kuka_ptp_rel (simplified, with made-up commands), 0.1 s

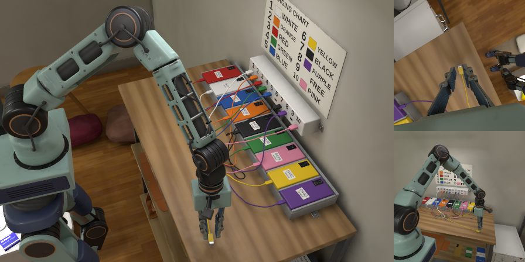R joints 2 50 -39 105 39 37 36, 442 -291 67, -1 -13 -99, -99 13 0, 22. Torso joints 436. Base. Camera 240 -873 1087, 19 68 -71, 96 -28 -1

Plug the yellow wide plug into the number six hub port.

; hold
